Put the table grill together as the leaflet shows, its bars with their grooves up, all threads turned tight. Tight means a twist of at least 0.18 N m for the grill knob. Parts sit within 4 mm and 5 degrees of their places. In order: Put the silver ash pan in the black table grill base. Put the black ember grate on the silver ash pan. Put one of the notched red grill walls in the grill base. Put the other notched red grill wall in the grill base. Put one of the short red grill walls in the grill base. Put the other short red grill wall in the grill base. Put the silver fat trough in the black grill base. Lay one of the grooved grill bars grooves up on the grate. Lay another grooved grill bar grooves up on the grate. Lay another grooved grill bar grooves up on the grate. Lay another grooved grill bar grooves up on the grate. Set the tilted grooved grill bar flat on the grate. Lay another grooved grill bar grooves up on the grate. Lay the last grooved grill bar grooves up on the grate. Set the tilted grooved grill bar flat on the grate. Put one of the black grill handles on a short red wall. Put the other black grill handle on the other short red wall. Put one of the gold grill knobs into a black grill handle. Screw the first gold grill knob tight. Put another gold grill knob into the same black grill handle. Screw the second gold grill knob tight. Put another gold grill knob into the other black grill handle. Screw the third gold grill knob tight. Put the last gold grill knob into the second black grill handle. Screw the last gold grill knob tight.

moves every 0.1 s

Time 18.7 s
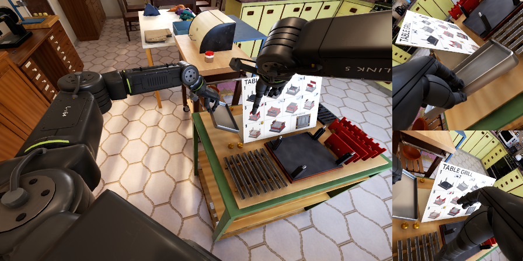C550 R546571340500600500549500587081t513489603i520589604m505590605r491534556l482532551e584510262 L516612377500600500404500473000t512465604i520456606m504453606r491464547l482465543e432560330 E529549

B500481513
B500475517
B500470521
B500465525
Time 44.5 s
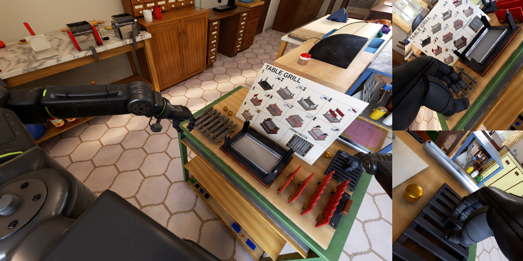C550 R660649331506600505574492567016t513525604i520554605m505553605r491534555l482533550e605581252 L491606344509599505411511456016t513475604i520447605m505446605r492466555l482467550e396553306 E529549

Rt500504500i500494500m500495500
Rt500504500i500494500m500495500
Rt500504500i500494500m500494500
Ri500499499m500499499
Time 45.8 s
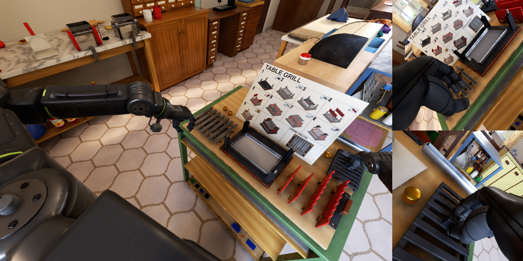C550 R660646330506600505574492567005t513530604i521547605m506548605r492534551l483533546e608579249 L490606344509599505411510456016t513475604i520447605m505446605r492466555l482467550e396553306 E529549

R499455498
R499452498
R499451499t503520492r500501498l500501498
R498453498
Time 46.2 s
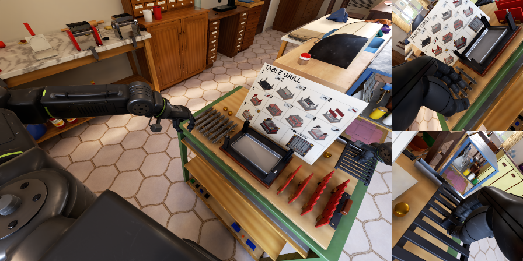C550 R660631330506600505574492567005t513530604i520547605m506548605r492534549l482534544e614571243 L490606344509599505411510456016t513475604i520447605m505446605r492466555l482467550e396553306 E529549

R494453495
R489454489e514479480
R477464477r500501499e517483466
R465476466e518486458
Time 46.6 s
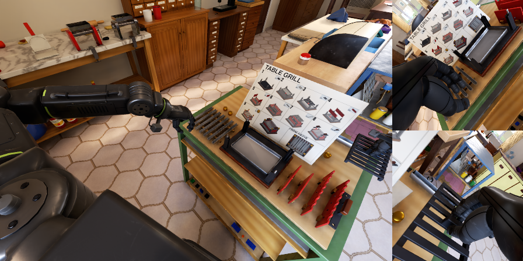C550 R657617327506600505574492567005t513530604i520547605m506548605r492535548l482535543e619564235 L490606343509599505411510456016t513475604i520447605m505446605r492466555l482467550e396553306 E529549

R453488462500496501500
R446494466500492501500
R444497479499486501500
R445498493499481501500
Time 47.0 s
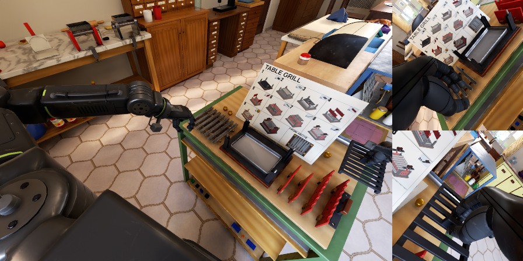C549 R640614316506600506568491572005t513530604i520547605m506547605r492536547l482535543e624562221 L491605344509599505411510456016t513475604i520447605m505446605r492466555l482467550e396553306 E529549

R451498506499477501500 L499500500
R455497514499476501500
R459497517500476500500e498498513
R460497518500477500500e497499516
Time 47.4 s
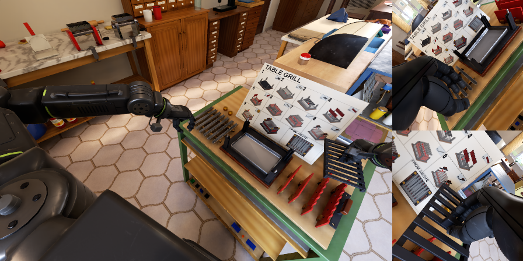C550 R624614319504600506546492589005t513530604i520547605m506547605r492536547l482535543e624563221 L491606344509599505411510456016t513475604i520447605m505446605r492466555l482467550e396553306 E529549

R461497518500477500500e497498515
R462496518500477501500e496499518
R462496518500476501500e495500520
R462496518500476501500e494501521
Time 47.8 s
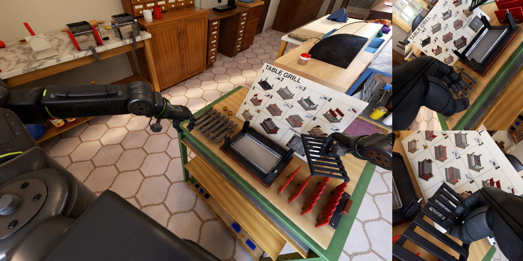C550 R610614326502600507519493598005t513530604i520547605m506547605r492536547l482535543e622562227 L491606344509599505411510456016t513475604i520447605m505446605r492466555l482467550e396553306 E529549

R462497518500477500500e493501522
R462497518501477500500e492500524
R461497518501477500500e491499525
R462496517501477500500e490500525
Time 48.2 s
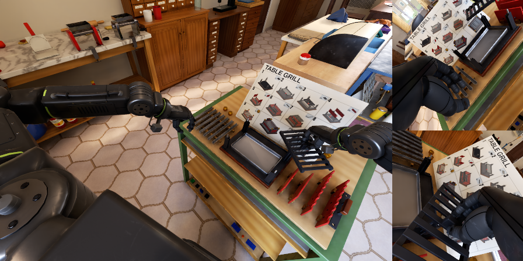C550 R597614333500600507491493599005t513530604i520547605m506547605r492536547l482535543e620563235 L491606344509599505411510456016t513475604i520447605m505446605r492466555l482467550e396553306 E529549

R462496517500477500500e488501527
R462496517500477500500e486503528
R462497518500477500500e484503529
R462497518500477501500
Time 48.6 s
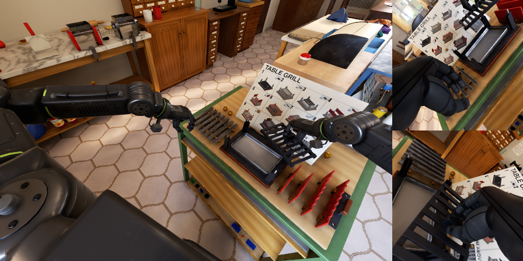C550 R583613340498600507463493593005t513530604i520547605m506547605r492536547l482535543e615563245 L491606344509599505411510456016t513475604i520447605m505446605r492466555l482467550e396553306 E529549

R462498517500477501500
R463500517500478500500
R467511514501481500500
R475524511501485500500
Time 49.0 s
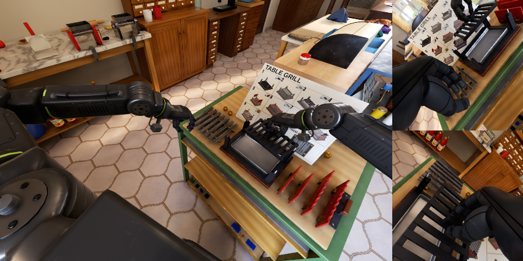C550 R570615346496600505440493579005t513530604i520547605m506547605r492536547l482535543e608566255 L491606344509599505411510456016t513475604i520447605m505446605r492466555l482467550e396553306 E529549

R485536505501491500500
R494540502
R499540499e489519504
R501537498500500500500t504520491m499491496
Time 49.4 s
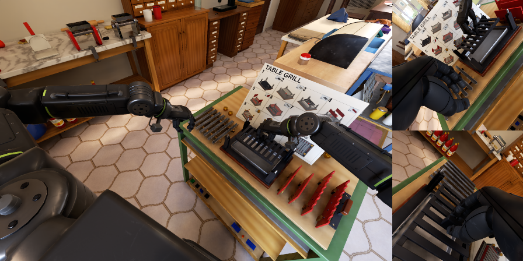C550 R566629348496600506433493574005t513530604i520547605m506547605r492536547l482535543e602575258 L491606344509599505411510456016t513475604i520447605m505446605r492466555l482467550e396553306 E529549

R500525498
R500511498
hold
hold
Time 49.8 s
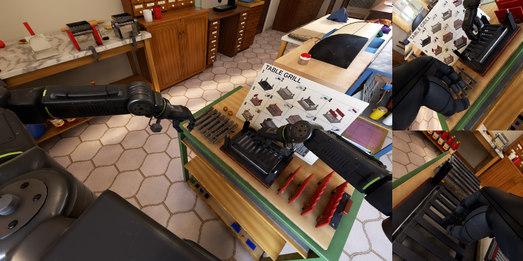C550 R566636348496600505433493574005t514530604i520547606m506547605r492536547l482535543e600578259 L491606344509599505411511456016t513475604i520447605m505446605r492466555l482467550e396553306 E529549

hold
hold
hold
R501496498
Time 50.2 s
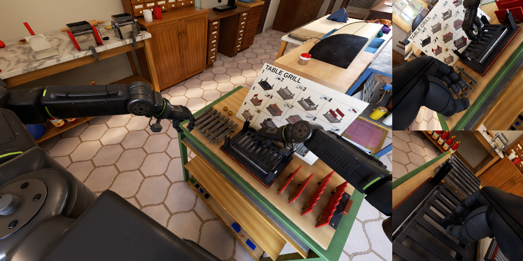C550 R567636348496600505433493574005t514530604i520547606m506547605r492536547l482535543e600578259 L491606344509599505411511456016t513475604i520447605m505446605r492466555l482467550e396553306 E529549

hold
hold
hold
R500499498502499501500
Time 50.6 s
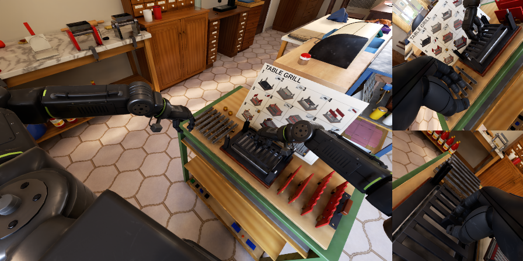C550 R567635348496600505433493574005t514530604i520547606m506547605r492536547l482535543e600577258 L491606344509599505411511456016t513475604i520447605m505446605r492466555l482467550e396553306 E529549

R499500498503498502500
R499502497502498502500
R500503497t502519492i497489495
R500506498
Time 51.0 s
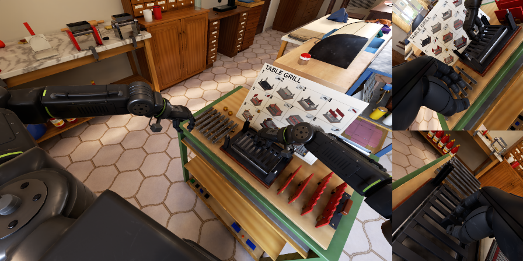C550 R566637348494600507432490573005t514530604i520547606m506547605r492536547l482535543e600579258 L491606344509599505411511456016t513475604i520447605m505446605r492466555l482467550e396553306 E529549

R500508499
R500509499
R500508498
R500506498
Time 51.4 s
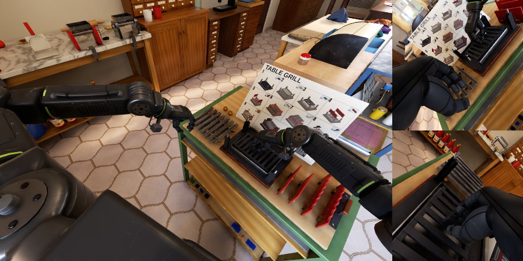C550 R566640348494600507432490573005t514530604i519548605m506547605r492536547l482535543e599581258 L491606344509599505411511456016t513475604i520447605m505446605r492466555l482467550e396553306 E529549

R500504498
R500502498
R500501498
hold
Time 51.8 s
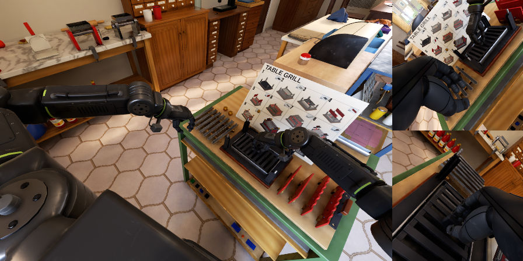C550 R566642348494600507432490573005t514530604i519548605m506547605r492536547l482535543e598582258 L491606344509599505411511456016t513475604i520447605m505446605r492466555l482467550e396553306 E529549

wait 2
R500499498t501515495i499491497m499493497
Rt500505499i500497499m499498499
Rt500499500i500501500m500501500
Rt500499500i499501500
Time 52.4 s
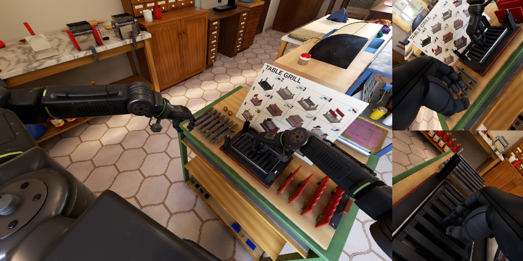C550 R566643348494600507432490573008t513528604i520549606m506548606r492536547l482535543e598583258 L491606344510599505411511456016t513475604i520447605m505446605r492466555l482467550e396553306 E529549

Rt500499500i499502500m501502500
Rt500498500i500502500m500502500
Rt500495500i500506500m500507500r500500501l500499501
Rt500493500i500508500m500508500r500498503
Rt500495500i500506500m500507500r500499505l500498504
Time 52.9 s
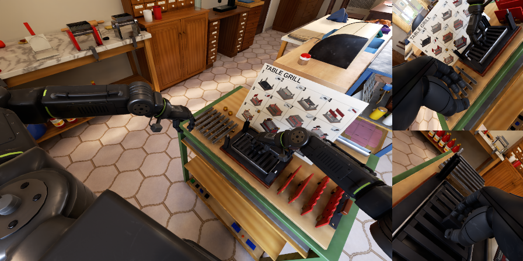C550 R567643348494600507432490573021t513522605i519556606m506556606r492534549l482534544e598583258 L491606344509599505411511456016t513475604i520447605m505446605r492466555l482467550e396553306 E529549

Rm499503500r500499503
R500499499i501501500r500500502
Rr500500502
R500497499l501500501
R500484498l501500501
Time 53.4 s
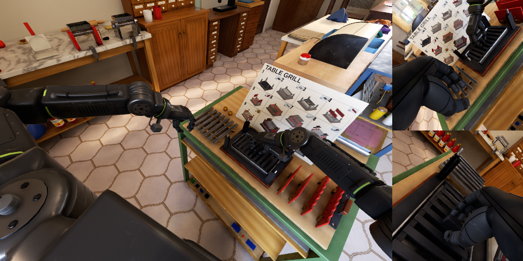C550 R566643348494600507432490573024t513521604i520558606m505558606r492534553l482533547e598583258 L491606344509599505411511456016t513475604i520447605m505446605r492466555l482467550e396553306 E529549

R501468497r500500502l501500501
R506455493l500500501e519475494
R513453486l500500501
R525467474499500499500r500500501l500500502
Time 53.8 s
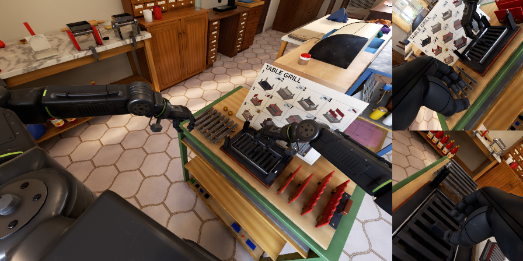C550 R568630346494600508432490573024t513521604i520558606m505558606r492534555l482533548e604575256 L491606344510599505411511456016t513475604i520447605m505446605r492466555l482467550e397553306 E529549

R535484464
R542498458498500499500
R545504456498500499500
R545507456498500499500e521498460
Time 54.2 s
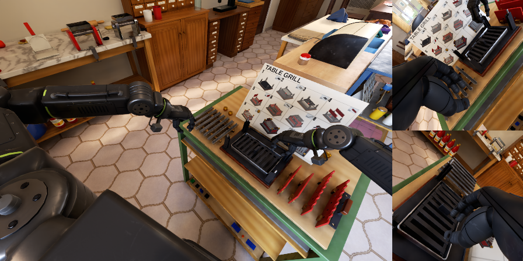C550 R581626333496600506432493573024t513521604i520558606m505558606r492534555l482533550e614573243 L491606344510599505411511456016t513475604i520447605m505446605r492466555l482467550e396553306 E529549

R544508456498500499500e519496459
R544507456498500499500
R544507456497500499500
R545507455
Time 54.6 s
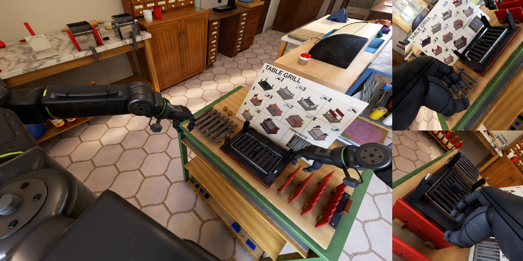C550 R597629318497600504432495573024t513521605i520558606m505558606r492534555l482533550e620572228 L491606344510599505411511456016t513475604i520447605m505446605r492466555l482467550e396553306 E529549

R545508456498501499500
R544508456498501499500
R543507457498500498500
R539506460
